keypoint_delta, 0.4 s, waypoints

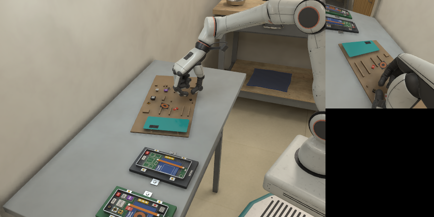R 77 680 1067, 5 99 -15, -94 0 -34, 1, tips 24 51 154, 26 83 157, 9 62 105, -14 58 94, -30 56 84. Base. Camera 706, -3 57 82, 100 5 0

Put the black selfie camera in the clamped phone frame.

R505515490495500498503500501t500500500i500500500m500499499r500500500l500500499 B500500500
